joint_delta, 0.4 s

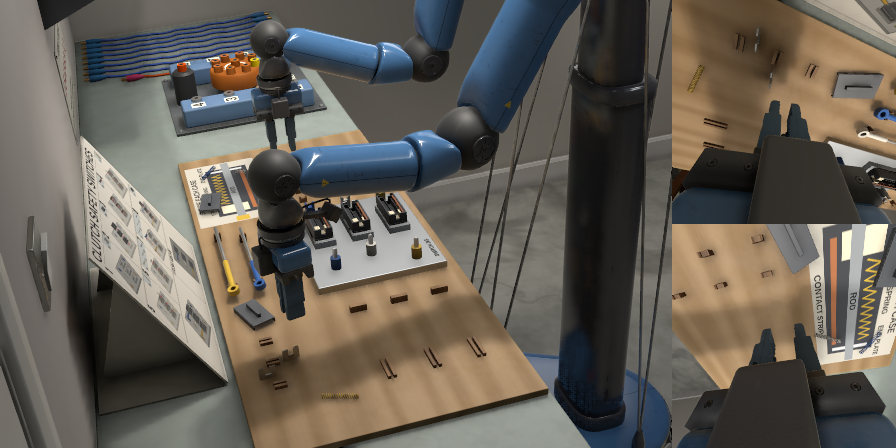R joints 3 9 103 0 -112 -91, 478 -239 94, 0 0 -100, 100 -4 0, 27. L joints 12 27 76 0 -103 -2, 585 319 89, 0 0 -100, 17 -99 0, 12. Torso joints 782. Base. Camera 754 1454 890, -19 -84 -50, -96 26 -8

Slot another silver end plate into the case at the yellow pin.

L524538388500574485500 B500500500
